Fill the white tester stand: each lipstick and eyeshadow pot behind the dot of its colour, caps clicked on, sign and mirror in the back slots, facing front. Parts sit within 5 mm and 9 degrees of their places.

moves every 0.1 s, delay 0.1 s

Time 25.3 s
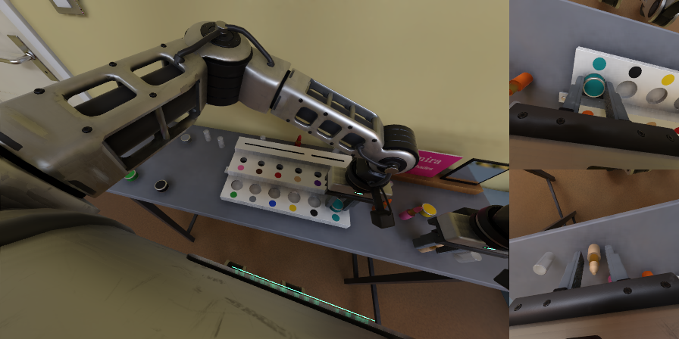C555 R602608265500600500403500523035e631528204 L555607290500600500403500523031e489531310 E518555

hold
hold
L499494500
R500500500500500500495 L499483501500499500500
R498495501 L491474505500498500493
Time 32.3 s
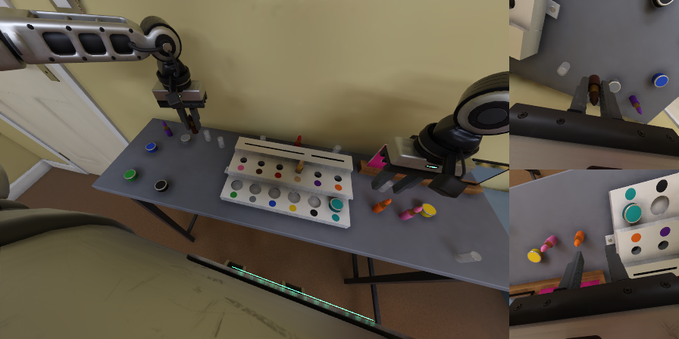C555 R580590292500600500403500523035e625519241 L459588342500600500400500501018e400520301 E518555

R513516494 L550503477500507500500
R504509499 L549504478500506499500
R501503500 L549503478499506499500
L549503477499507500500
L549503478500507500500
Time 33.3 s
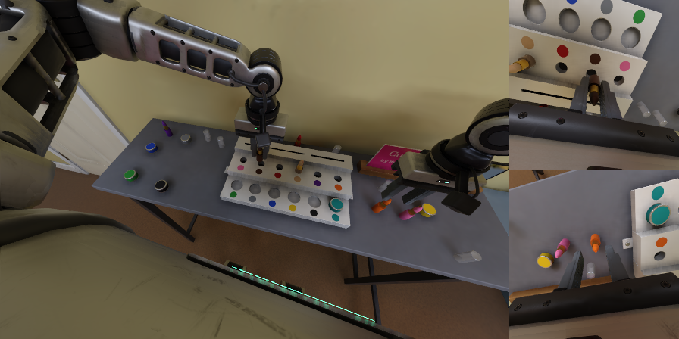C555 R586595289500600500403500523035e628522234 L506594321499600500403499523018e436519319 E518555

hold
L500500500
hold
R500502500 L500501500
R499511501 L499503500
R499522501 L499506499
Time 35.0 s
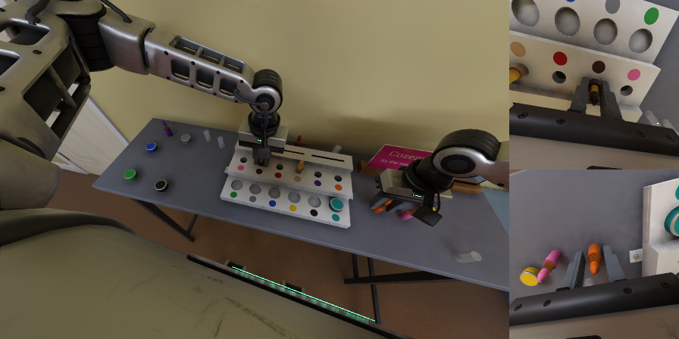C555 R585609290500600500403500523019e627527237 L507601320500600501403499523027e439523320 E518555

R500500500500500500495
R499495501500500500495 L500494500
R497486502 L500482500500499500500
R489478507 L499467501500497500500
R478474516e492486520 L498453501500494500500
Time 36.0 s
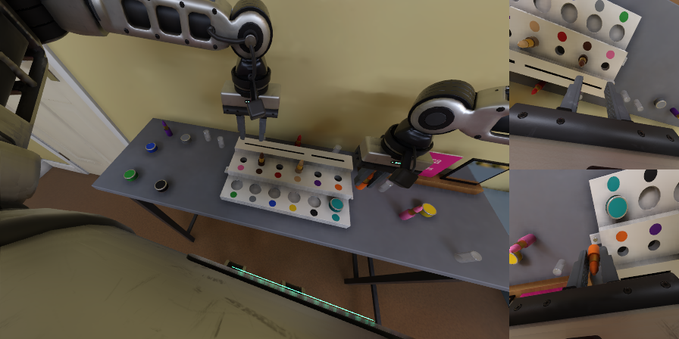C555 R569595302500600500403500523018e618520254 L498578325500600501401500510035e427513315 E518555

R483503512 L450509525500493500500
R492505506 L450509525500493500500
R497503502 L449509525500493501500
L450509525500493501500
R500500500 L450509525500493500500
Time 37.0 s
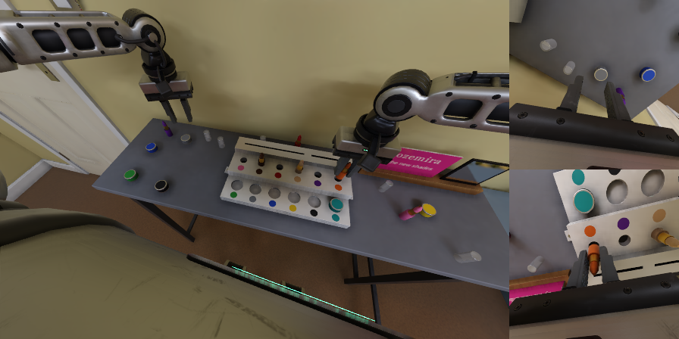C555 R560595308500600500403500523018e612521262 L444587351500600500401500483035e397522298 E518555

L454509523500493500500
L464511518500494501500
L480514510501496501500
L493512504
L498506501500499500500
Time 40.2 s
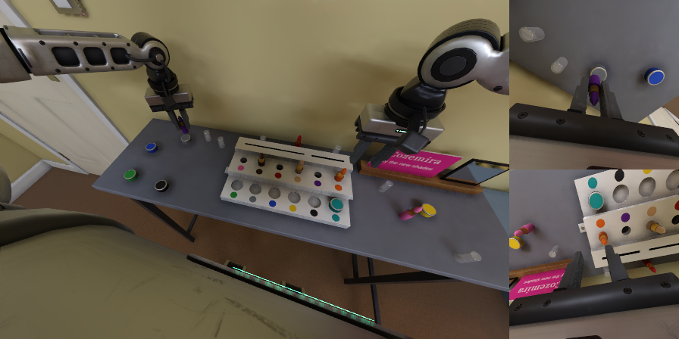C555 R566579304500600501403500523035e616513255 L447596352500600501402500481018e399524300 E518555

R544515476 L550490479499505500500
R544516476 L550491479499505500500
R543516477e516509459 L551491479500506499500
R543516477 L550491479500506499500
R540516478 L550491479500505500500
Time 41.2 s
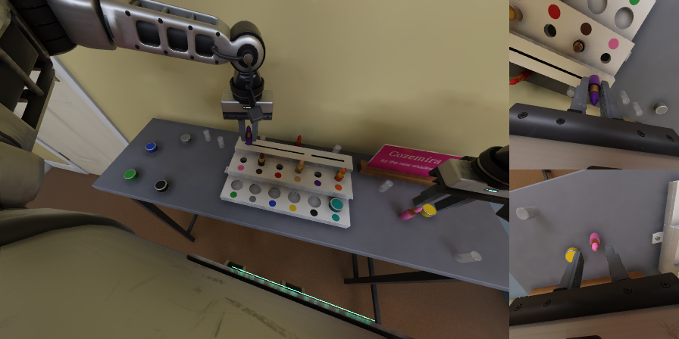C555 R602595285500600500403500523035e631524221 L501586330500600501400500502018e429516317 E518555

L550491479499505500500
L550491479500506499500
R500500500 L550491479500506499500
L550492479500505500500e550493495
L550496480500505500500e550496492
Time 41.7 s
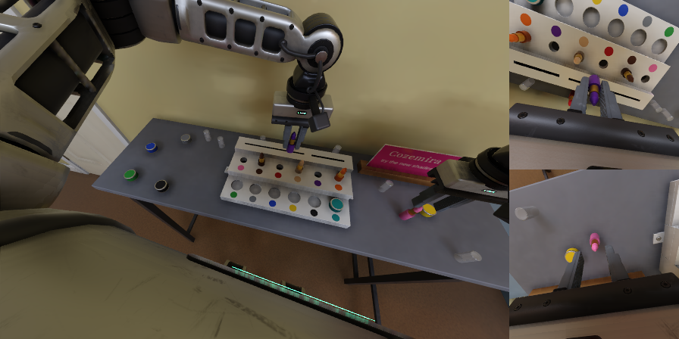C555 R602595285500600500403500523035e631524221 L528581318500600500401500512018e454515320 E518555

L546505481501506499500
L534522485500506499500
L521535492500505500500
L509533497500503500500
L503522499500502499500
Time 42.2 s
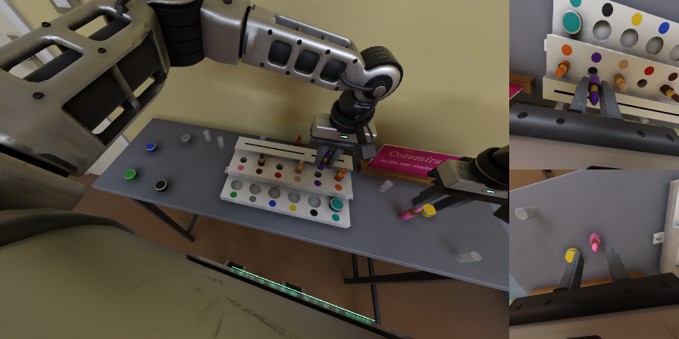C555 R602595285500600500403500523035e631524221 L546591311499600500402499522018e476519316 E518555

R500500500 L500510500
hold
hold
R499511500 L499503500
R498523499 L499506500
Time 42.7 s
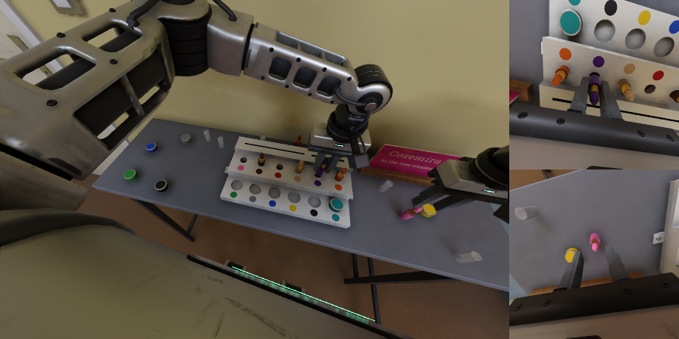C555 R602595285500600500403500523035e631524221 L547595311500600500403500523018e477522316 E518555

R499529499 L500509500
R500527500 L500510500
R500520500 L500510500
R499512500 L500510500
hold
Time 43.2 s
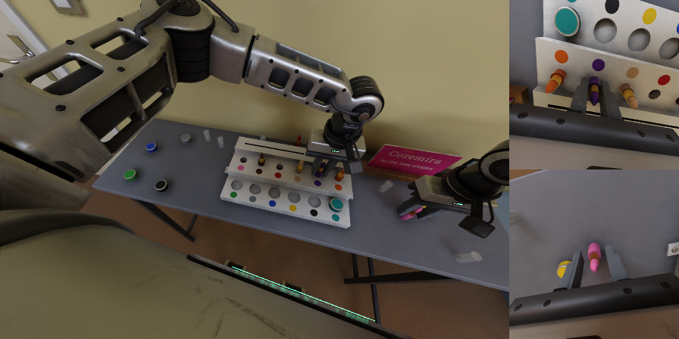C555 R601608285500600500403500523035e630528224 L546600311500600500403500523018e477525316 E518555

L500502500501500500500
L500500500
hold
R501500500500500500480 L500500500500500500517
hold
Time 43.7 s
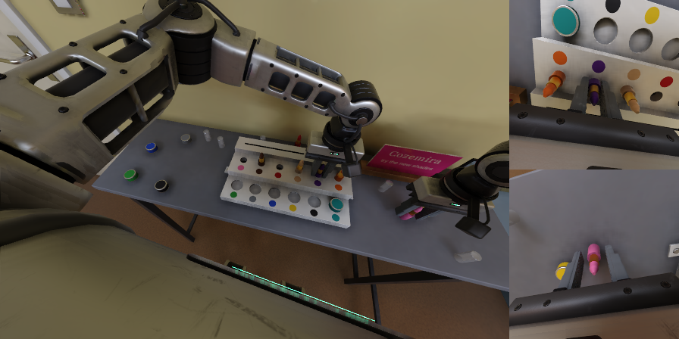C555 R601609285500600500403500523035e630528224 L546601311500600501403500523021e477526316 E518555

hold
R499500500500500500495
R499498500 L500498500
R499489500 L500489500
R497478501 L500476500500499500513
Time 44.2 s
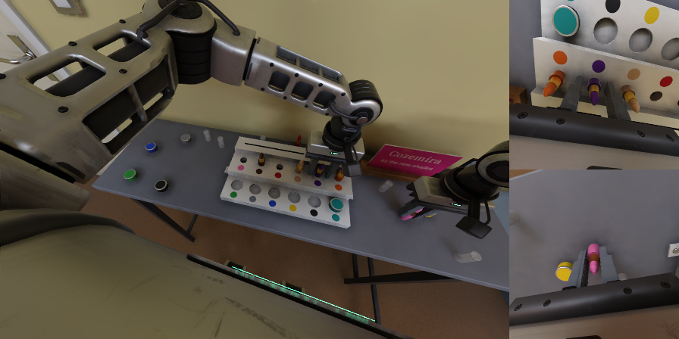C555 R601608285500600500403500523019e630528224 L546600311500600501403500523035e477525316 E518555

R488467504 L498461500500498500500
R476461508e497486513 L495452502499497500500
R465466513e494483526 L485456507500497500500
R457476516e491485535 L474469511500497500500
R452485517e488488540 L461487516500497500500
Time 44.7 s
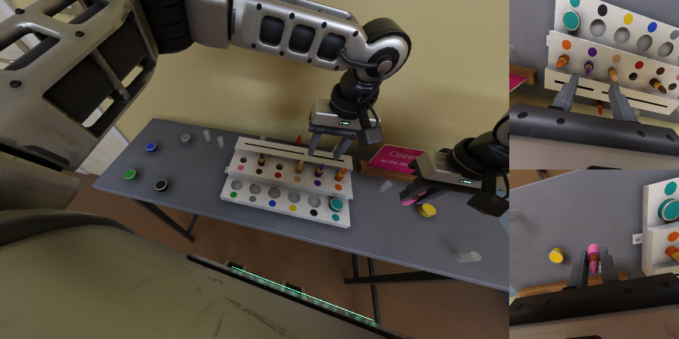C555 R589591289500600500403500523018e629522228 L542580313500600501402500519048e472515317 E518555

R451490518e484490543 L453500519499497501500
R450493519e479493546 L449507521499497501500
R450495518e475493545 L449508521500497500500
R450495518e472494543 L449508521500497500500
R450494518e468494541 L449507521500497500500
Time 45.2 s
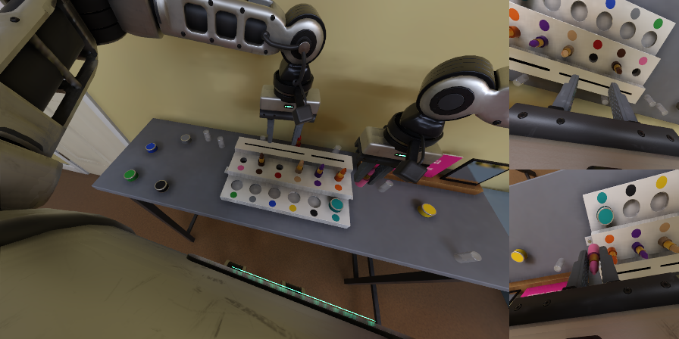C555 R563586298500600500403500523018e619517252 L516580323500600500401500513048e448514319 E518555

R450494519e466494538 L449507521500497501500
R450494519 L449507521500497501500
R450494518 L450507521500497500500
R451494518 L449507521500497500500e461505485
R450494518 L449507520500497501500e463504483
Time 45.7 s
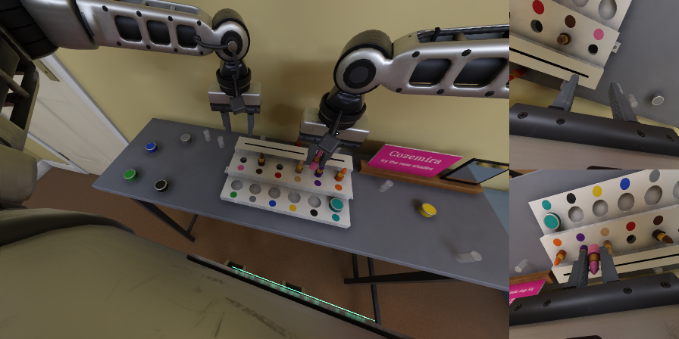C555 R536583308500600500403500523018e600515272 L489584334500600500400500507048e423517315 E518555

R450494518 L449507521500497501500e466505482
R450495518 L449508521500497500500
R451497519 L449507521500497500500
R451503518e451505513 L449507521500497501500
R454511517e451508510 L450507521500497501500
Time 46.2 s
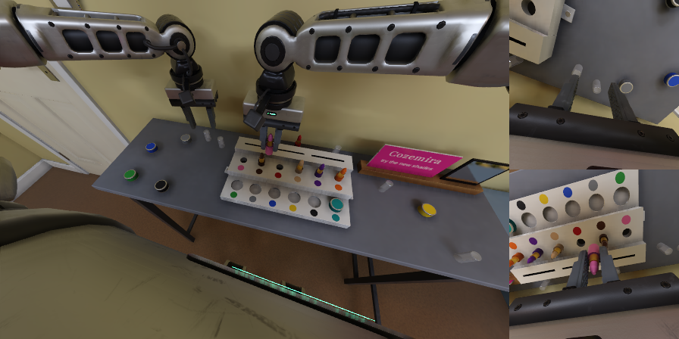C555 R509581318500600500403500523018e575516284 L461588345500600500400500502048e405521304 E518555

R464524514 L453508520500497500500
R475533510 L458509517501497500500
R487530505 L472512511
R496520502 L487513505500499501500
R500510500 L497508502
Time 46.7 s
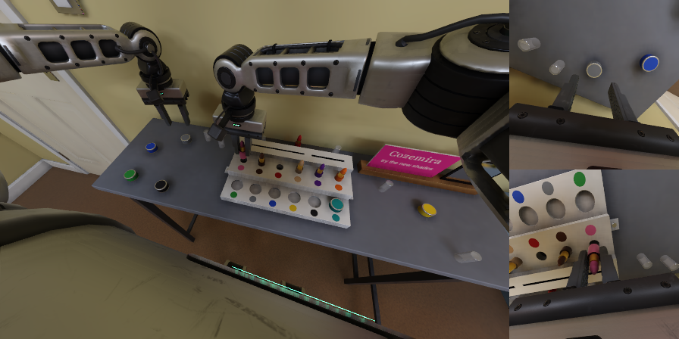C555 R494594323500600500403500523018e556524287 L441593353500600500400500498048e397524297 E518555

L500503501
R500500500 L500500500
hold
hold
hold
R500503500 L502513500
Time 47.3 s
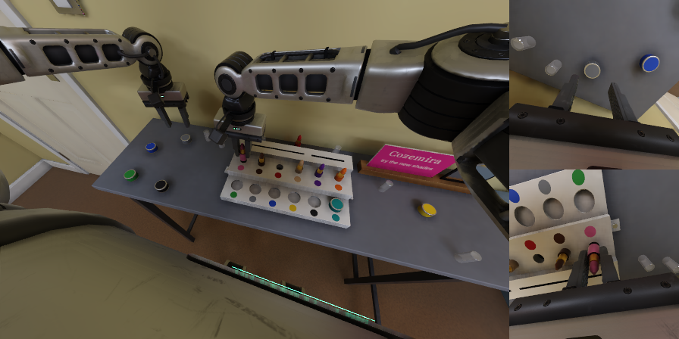C555 R494595323500600500403500523018e555525288 L440595353500600500400500497048e397525298 E518555

R500506501500501500500 L503526500
R500508501 L502533499500499500500
R501509500 L501531500e505507505
R501510500 L500523500e504502503
R500510500 L500514500
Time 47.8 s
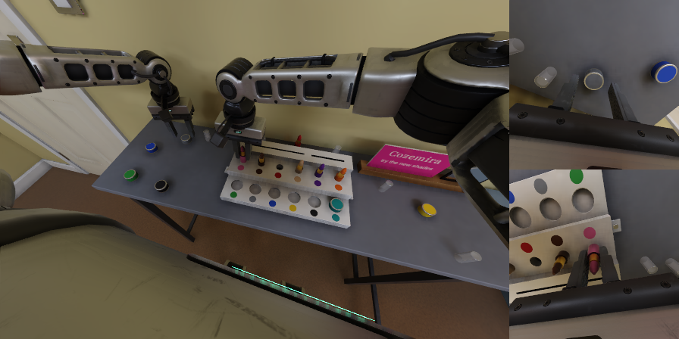C555 R494598323500600500403500524018e555527288 L441607353500600500400500496048e399528300 E518555

R500507500 L501506500
hold
hold
hold
R500500500500500500516 L500500500500500499480
hold
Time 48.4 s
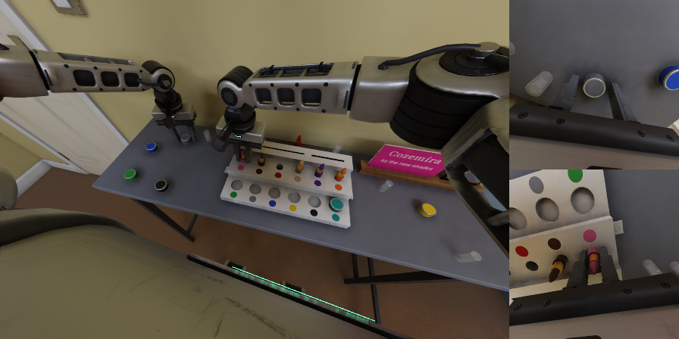C555 R494601323500600500403500524018e555529288 L441611353500600500400500496048e400528301 E518555

L499500500500500500500
L500500500500500500495
hold
hold
hold
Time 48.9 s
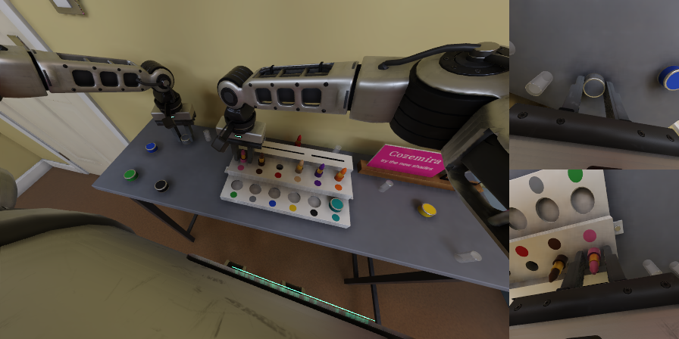C555 R494601323500600500403500524034e555529288 L441611353500600500400500497031e399529301 E518555

hold
R500494500
R500484500
R501470500 L502495498500501500500
R502456500e505474498 L507487494
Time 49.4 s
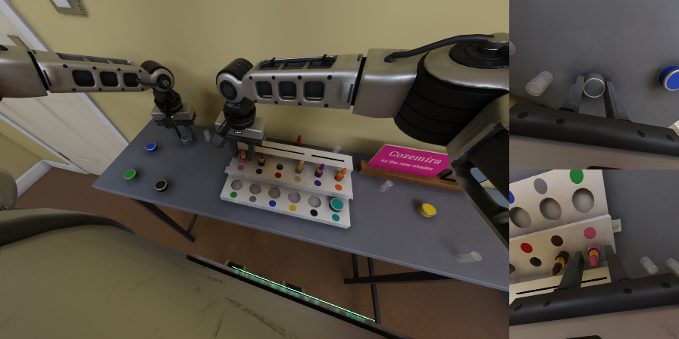C555 R494597323500600500403500524034e555527288 L441611353500600500400500497031e399529301 E518555

R508452499e510471497 L517482486500502500500
R519459498e519475496 L530484475500504500500
R533475498 L539487468500505501500
R545491496 L542489465500505500500
R552502495 L542489465500505500500
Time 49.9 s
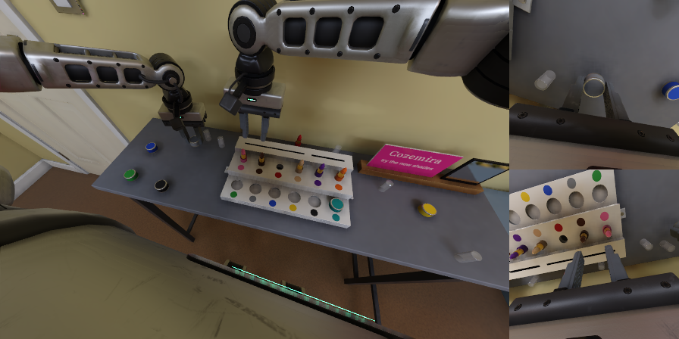C555 R505577323500600500403500524034e564515286 L456603342500600501400500503031e399526301 E518555

R554505495e547498487 L541490465499504500500
R554505496 L541490466499504500500
R553505496 L541490466499505500500e524492517
R553505495 L542490465500505499500e529491518
R554505495 L542490465500505499500
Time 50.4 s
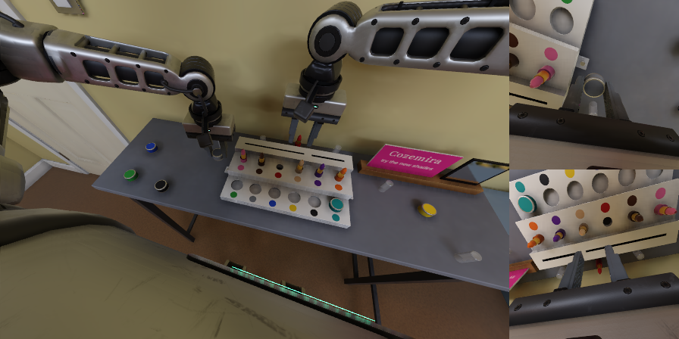C555 R534580320500600500403499524034e589515279 L478597323500600500401499512031e408523308 E518555

R552505495 L541490466500504500500
R548507496 L541492466499504500500
R537509497 L538501469499505500500
R521512498 L530516474499505500500e539506512
R508511500e503501497 L520524483500503499500
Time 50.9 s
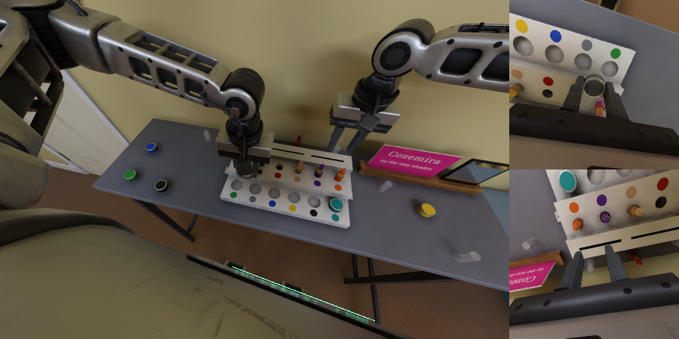C555 R557584318499600500403499524034e606518267 L499595306499600500402499520031e429521317 E518555

Re499500501 L509522492500502499500
L502514498
L500506500
hold
L500500500
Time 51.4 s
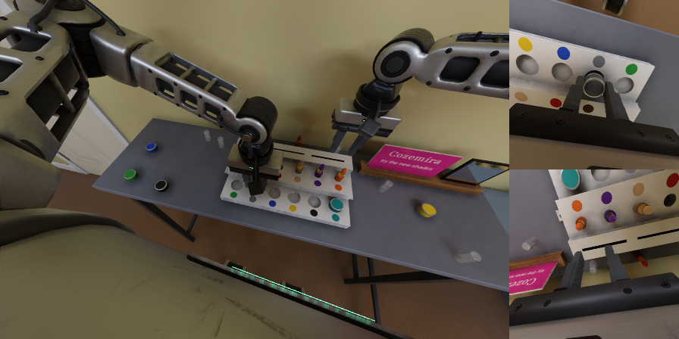C555 R559586318500600500403500524034e608519267 L503603302500600500403500523031e437525320 E518555

hold
L500501500
L500504500
L500506500
L500506500
L500506500
L500506500
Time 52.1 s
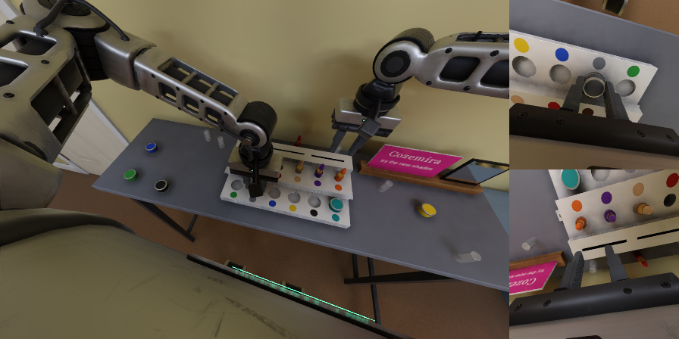C555 R559586318500600500403500524034e607519267 L503606302500600500403500523031e437526320 E518555

L500504500
hold
hold
L500500500500500500510
hold
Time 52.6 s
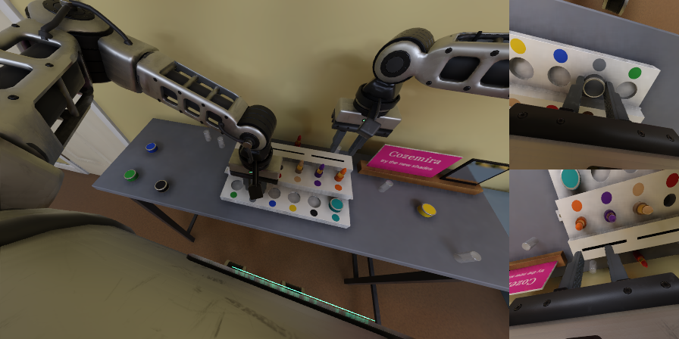C555 R559586318500600500403500524034e607519267 L503607302500600500403500523034e437527320 E518555

hold
hold
R499501501 L500498500
R495502507502499500500 L498488500
R489503515504499499500 L494478501500499500500
R481504525507500498500 L479475503500498499500
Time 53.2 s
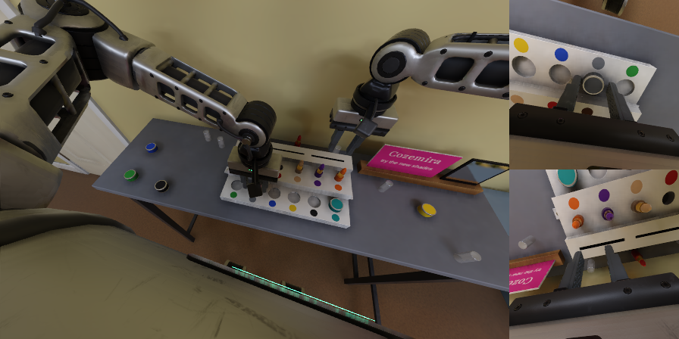C555 R557586320500600502403500523034e607519267 L502604302500600500403500522041e437526320 E518555

R475506534509500497500 L461478506500497500506
R471507538510500498500e470503522 L450486507500496500500
R471508538510500498500e468504521 L446493507500496500500
R475509535510500498500e470506518 L445497507500496500500
R479511529509500498500e474507514 L445497507500496501500
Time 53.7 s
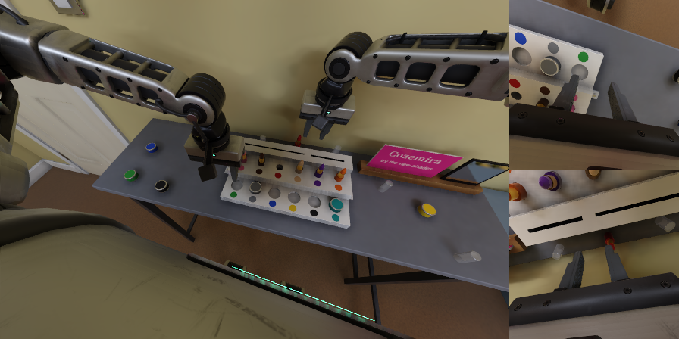C555 R543590338504598518403500523034e593521278 L480596305501600500401501516047e413522310 E518555

R486511519507500498500 L445497507500495501500
R493509510505500499500 L446496508500495501500
R498506504 L445496508500496501500
L445497508500496501500
L445497508500496501500
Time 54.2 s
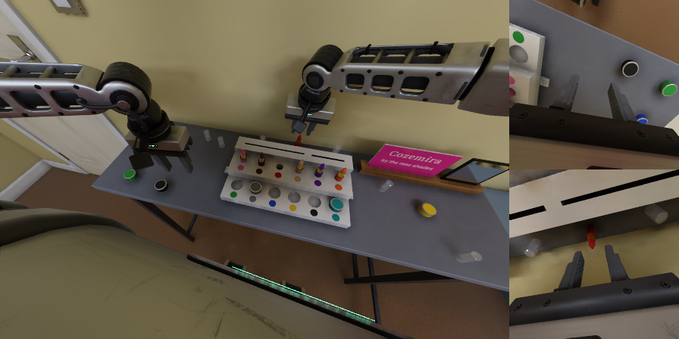C555 R538594346506596527403500523034e585523282 L450593309501600500400501508047e386527284 E518555

L445496508500496501500
L445496508500496501500e488515454
L445497508500495500500e492516458
L448499508500496500500e496513467
L453502507500497501500e498508476
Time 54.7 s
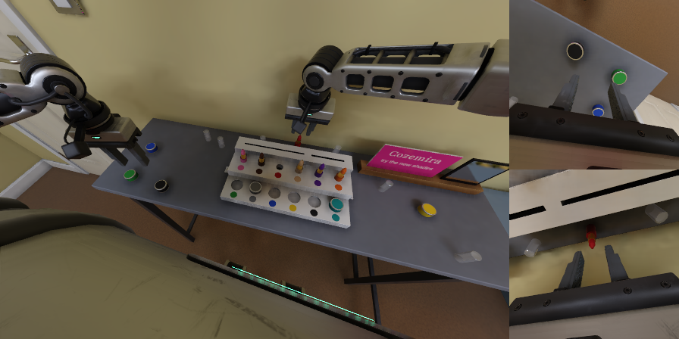C555 R538594346506596527403500523034e585524282 L421592313501600500400501500047e377535257 E518555

L467506505500497501500
L482509502500498501500
L493506501
L498502501
hold
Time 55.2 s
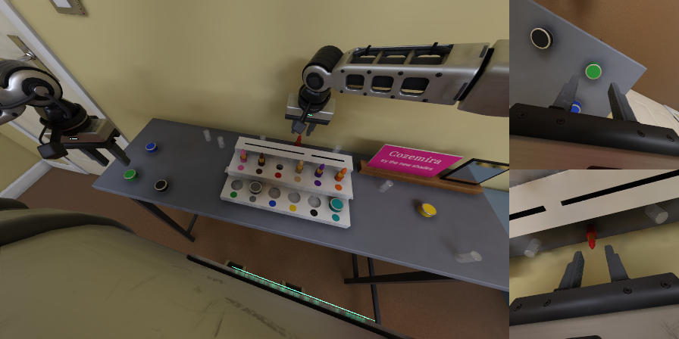C555 R538594346506596527403500523034e585524282 L408595314500600500400500497047e377538249 E518555

hold
R501511500
R501522499
R501529499
R500527500
R500520500
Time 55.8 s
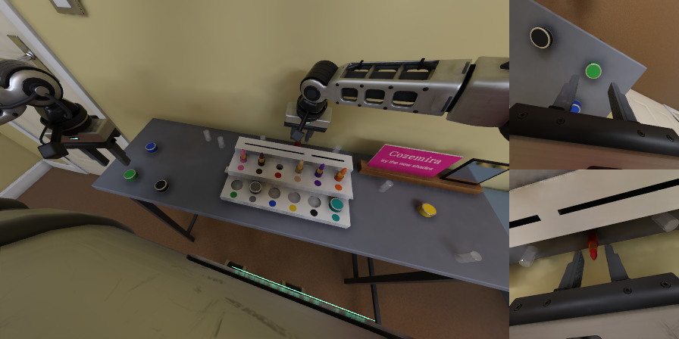C555 R539602345506596527403500523034e584528282 L408595314500600500400500497047e377538250 E518555

R500512500
hold
hold
hold
R500500500500500500481
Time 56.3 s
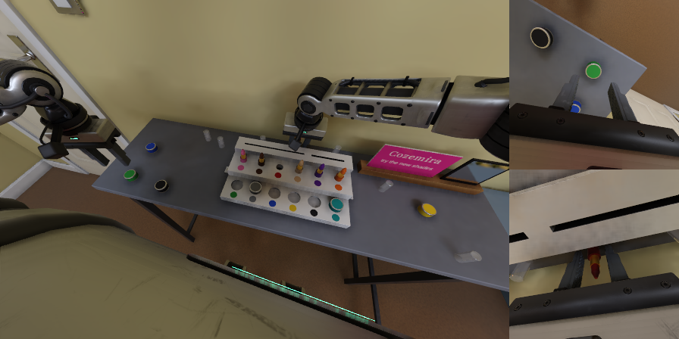C555 R539608345506596527403500523034e584532283 L408595314500600500400500497047e377538250 E518555

hold
hold
R500500500500500500494
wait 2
R500494500
R500484499
R497472495e504480498
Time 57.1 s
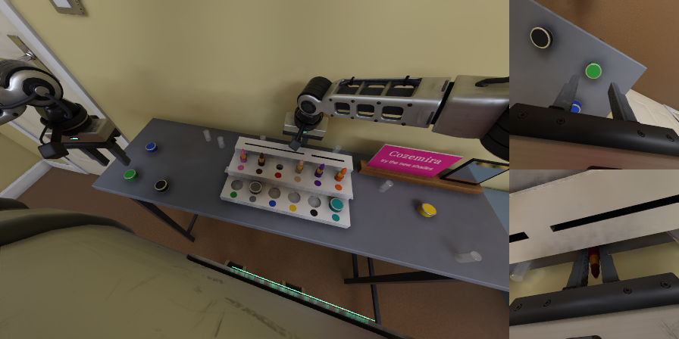C555 R539607345506596527403500523018e584531282 L408595314500600500400500497047e377538250 E518555

R492462488
R487460479
R480466470
R476476463
R473487458e496483499
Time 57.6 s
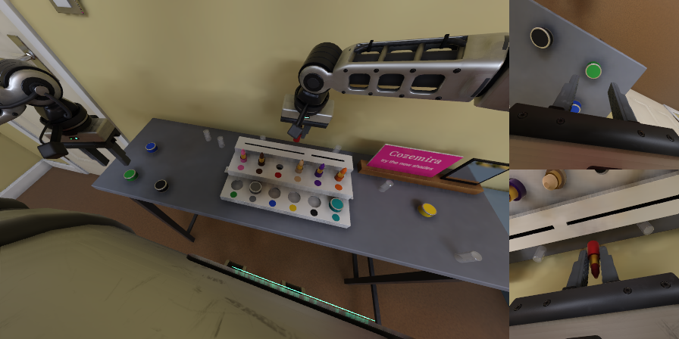C555 R533589337506596527403500523018e586520281 L408594314500600500400500497047e377538250 E518555

R474500460
R478515466
R485522477
R493520489
R498513497
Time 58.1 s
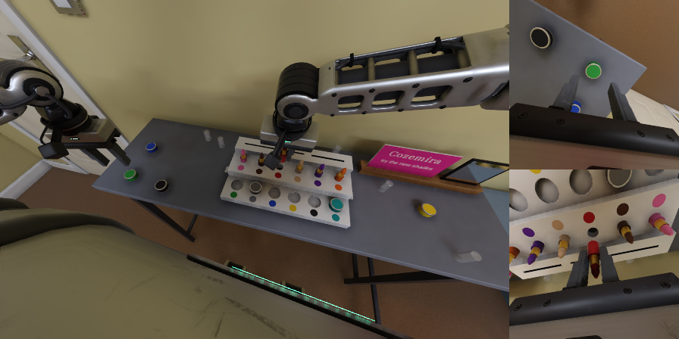C555 R521591318506596527403500523018e583517282 L409595314500600500400500497047e377538250 E518555

R499506500
hold
hold
hold
R500502500 L501513500
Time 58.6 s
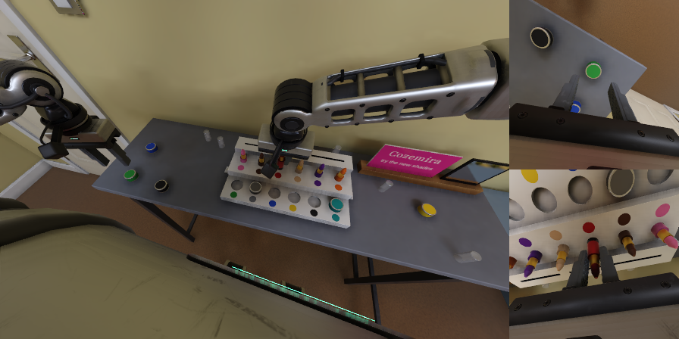C555 R521595317506596527403500523018e583519282 L408595314500600500400500497047e377538250 E518555

R500505500500501500500 L501527500
R500508501 L501533500e500500504
R500509501 L500532500
R500511500 L500523500
R500511499 L500514499
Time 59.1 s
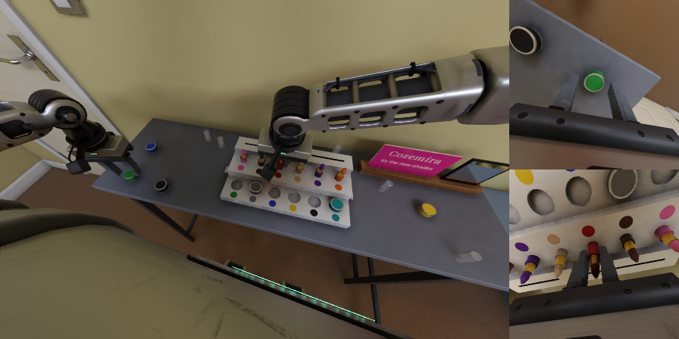C555 R521598318506596527403500524018e582521283 L409608314500600500400500497047e377537252 E518555

R500507499 L500506499
R500502500
hold
hold
R500500500500500500517 L500500500500500500481
hold
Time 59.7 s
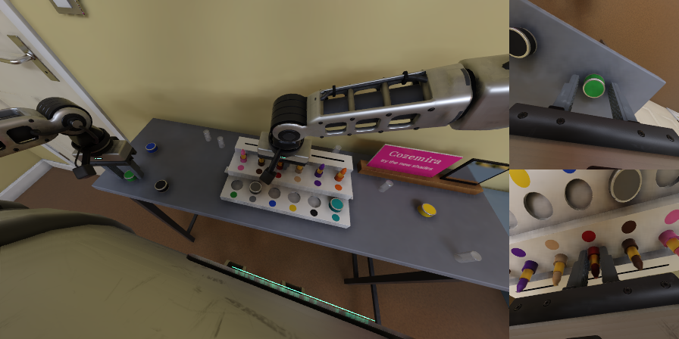C555 R521600318506596527403500524018e582523283 L409611314500600500400500497047e377537253 E518555

hold
L500500500500499500495
R500494500 L502495500500500500495
R500483500e501487498 L506486500500501500500
R501468500499500500513 L518481498500502500500
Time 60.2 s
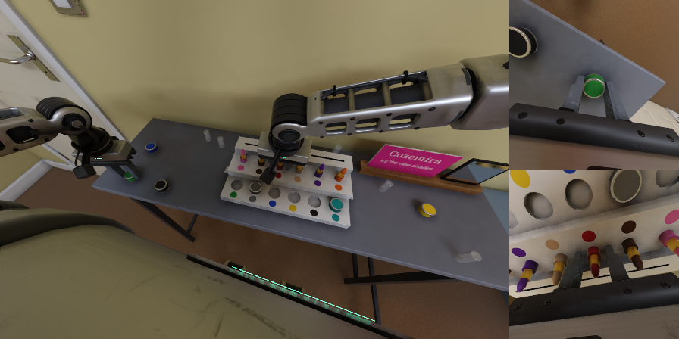C555 R521600317506596527403500524035e582523283 L409610314500600500400500497031e377536252 E518555

R502455499497500500500 L535481496500504500500
R509454496496500501500 L547486495500505500500
R520462493496500501500 L551491494500505500500
R533478490496500501500e531487481 L552495493500505500500
R544495487497499501500 L553497494500504499500
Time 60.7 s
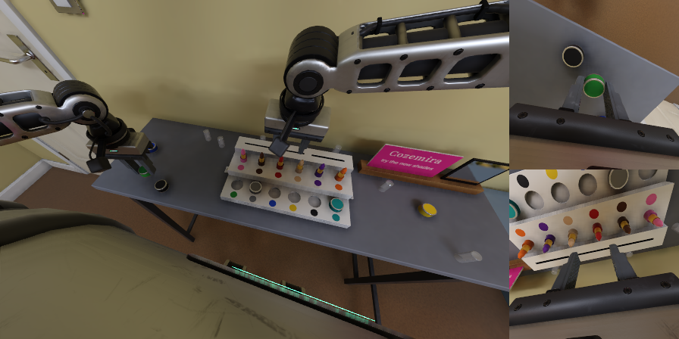C555 R525579316505597522403500524048e588512278 L428602312500600500400500504031e378533262 E518555

R551506485497500501500 L553498494500504499500
R552509484496500501500 L553498494500505500500e526483552
R552509484496500500500 L552498493500505500500
R552509484496500500500 L552498494500504499500
R552509484496500500500e531507462 L552499493499504499500
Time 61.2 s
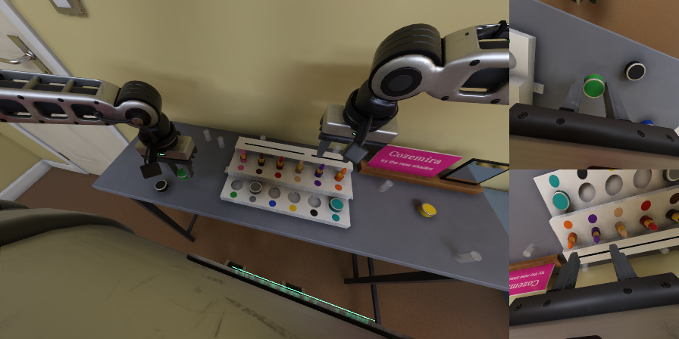C555 R551580308503599516403500524048e610514263 L456601309499600501401499512031e390526289 E518555

R552509484496500500500e528506460 L552499494499505500500
R552508485496500501500e524508460 L551500495500505499500
R552508485496500501500e521509460 L548502494500504499500
R552508484497500500500e517510461 L537505495500503500500
R552509484497500500500e514510462 L524508497500503500500
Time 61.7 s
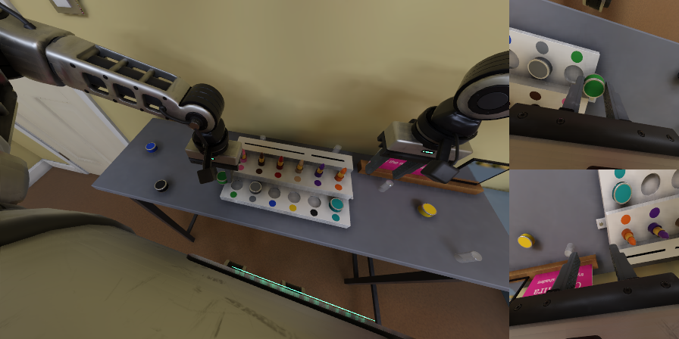C555 R579585300502600509403500523048e625518241 L483601306500600500402500520031e415522312 E518555

R551508484496500500500e510508466 L511507499
R551508485496500500500e507507470 L503503500
R550508485497500500500
R548509486497500501500
R536512489497500501500 L500500500
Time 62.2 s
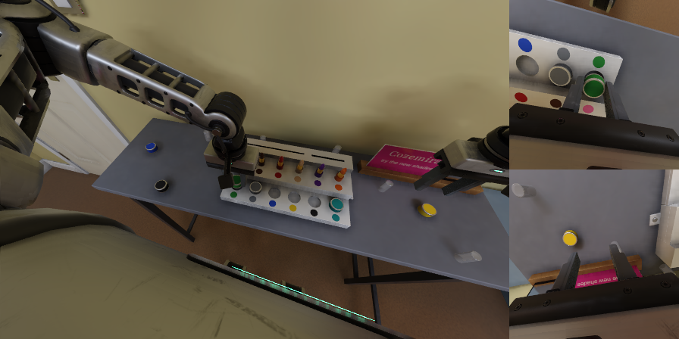C555 R607589292501600503403500523048e630523223 L490603305500600500403500523031e423523315 E518555

R520514494498500500500
R507511498
hold
R500501500
hold
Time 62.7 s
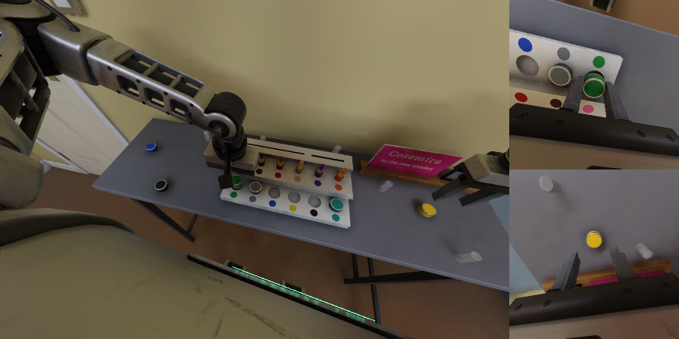C555 R617595288500600500403500523048e631525219 L490603305500600500403500523031e423523315 E518555

hold
L500503500
L500506500
L500507500
L500506500
L500505500
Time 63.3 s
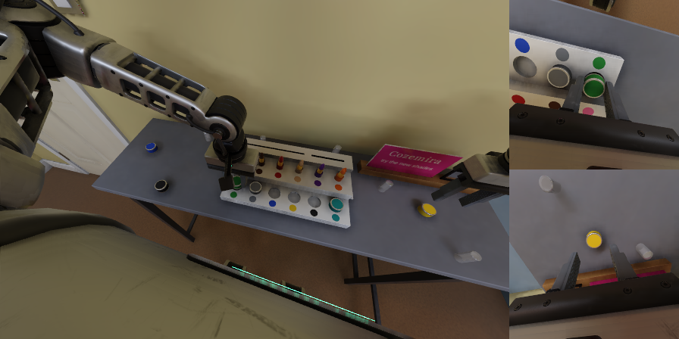C555 R617595288500600500403500523048e631525219 L490605305500600500403500523031e424524316 E518555

L500505500
hold
hold
hold
L500500500500500500510
